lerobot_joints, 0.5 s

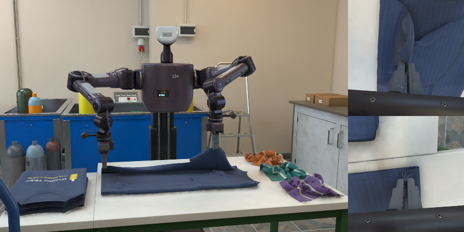R joints 94 62 -111 94 -76 3 32, 451 -358 855, -9 0 -100, -100 0 9, 5. L joints 109 29 -118 92 -71 17 61, 512 152 938, -3 0 -100, 100 0 -3, 4. Torso joints 726. Base. Camera 2127 -340 1349, -97 18 -16, 18 98 0
{"right_j1.pos": 93.5, "right_j2.pos": 61.7, "right_j3.pos": -111.2, "right_j4.pos": 94.2, "right_j5.pos": -75.8, "right_j6.pos": 2.8, "right_j7.pos": 32.1, "right_grip.pos": 4, "left_j1.pos": 109.2, "left_j2.pos": 29.5, "left_j3.pos": -118.3, "left_j4.pos": 92.3, "left_j5.pos": -71.5, "left_j6.pos": 17.4, "left_j7.pos": 61.1, "left_grip.pos": 4, "t1.pos": 725.6, "forward.pos": 0.0, "left.pos": 0.0, "turn_left.pos": 0.0}

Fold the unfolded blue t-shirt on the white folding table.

{"right_j1.pos": 95.7, "right_j2.pos": 55.0, "right_j3.pos": -117.7, "right_j4.pos": 86.8, "right_j5.pos": -74.7, "right_j6.pos": 8.8, "right_j7.pos": 31.0, "right_grip.pos": 0, "left_j1.pos": 103.3, "left_j2.pos": 21.1, "left_j3.pos": -122.3, "left_j4.pos": 75.5, "left_j5.pos": -68.3, "left_j6.pos": 21.3, "left_j7.pos": 54.0, "left_grip.pos": 5, "t1.pos": 726.5, "forward.pos": 0.2, "left.pos": 0.0, "turn_left.pos": 0.0}
